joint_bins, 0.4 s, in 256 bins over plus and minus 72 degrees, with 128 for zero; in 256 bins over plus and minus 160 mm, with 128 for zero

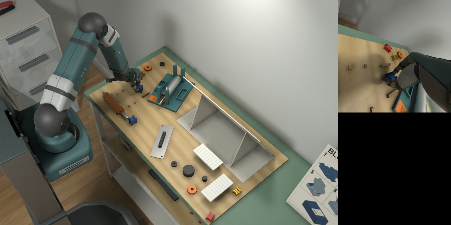R joints -31 56 110 -24 -15, 517 284 44, 11 -12 -99, 73 69 0, 6, tips 15 32 124, 15 62 125, 7 44 68. Torso joints 806. Base. Camera -35 -896 1467, 32 53 -78, 84 -55 -2

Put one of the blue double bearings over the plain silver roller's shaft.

129 118 131 134 128 0 128 128 128 128 128 128 128 128 125 128 128 128 128
